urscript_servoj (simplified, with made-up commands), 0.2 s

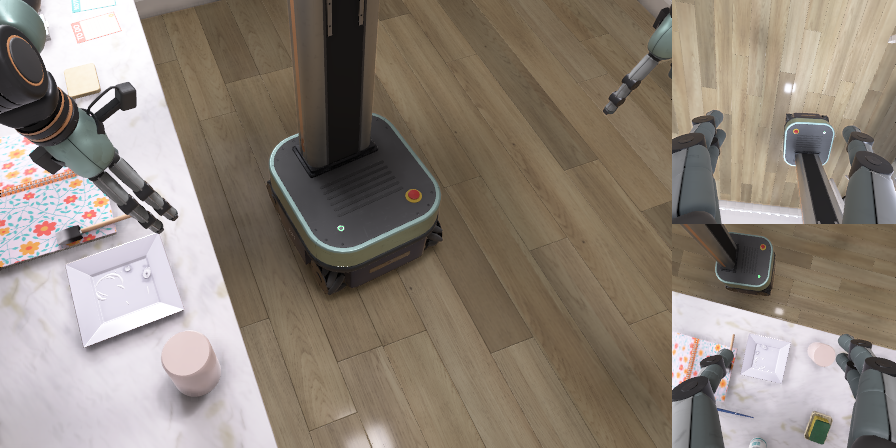R joints 18 58 67 70 -103 -28, 431 -567 1075, -6 30 -95, 98 19 0, 116, tips 0 -66 147, 12 67 147, -12 67 147. L joints 24 0 77 0 -101 90, 545 236 960, 0 0 -100, 0 -100 0, 126, tips 0 75 145, 12 -74 147, -12 -74 147. Torso joints 895. Camera 957 -555 1685, -48 25 -84, 47 88 0
right: servoj([0.3097, 1.0096, 1.1740, 1.2197, -1.8044, -0.4841])
right: rq_move(20)
right: set_thumb([0.000, -0.066, 0.147])
right: set_index([0.012, 0.067, 0.147])
right: set_middle([-0.012, 0.067, 0.147])
left: servoj([0.4158, -0.0008, 1.3509, -0.0017, -1.7650, 1.5708])
left: rq_move(0)
left: set_thumb([0.000, 0.075, 0.145])
left: set_index([0.012, -0.074, 0.147])
left: set_middle([-0.012, -0.074, 0.147])
set_torso([0.895])

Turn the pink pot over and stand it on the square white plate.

right: servoj([0.3697, 1.0029, 1.0782, 1.2475, -1.8049, -0.3936])
right: rq_move(23)
right: set_thumb([0.000, -0.063, 0.147])
right: set_index([0.012, 0.065, 0.147])
right: set_middle([-0.012, 0.065, 0.147])
